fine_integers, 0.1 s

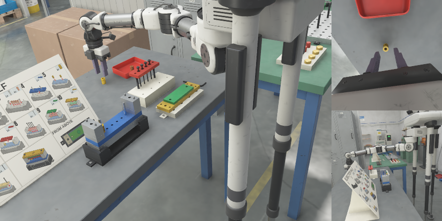R 901 -105 59, 0 0 -100, -100 0 0, 39. Base. Camera -157 702 698, 55 -62 -56, -79 -61 -10
90077,-10504,5933,-22236,22175,79,3881,0,0,0

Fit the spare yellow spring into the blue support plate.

90192,-10667,5333,-22220,22173,72,3881,-14,-1,0
